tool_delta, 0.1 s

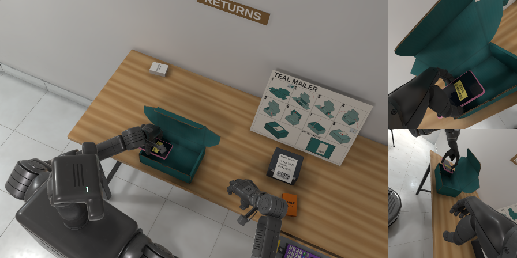R 228 1317 520, -6 99 9, -56 -10 83, 49, tips 15 15 124, 21 79 126, 4 79 125, -13 80 122, -28 81 110. L -92 1343 758, 0 100 0, -41 0 -91, 67, tips 15 -5 125, 24 -86 125, 6 -87 125, -10 -42 56, -22 -41 51. Base. Camera 2257, 4 85 53, 100 -5 0

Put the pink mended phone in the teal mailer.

R500500500500500500501t499500500m500500501r500500500l500500500 L556495504500501500485t501488500i500506500m500505499r499500501l500500500 B500500500
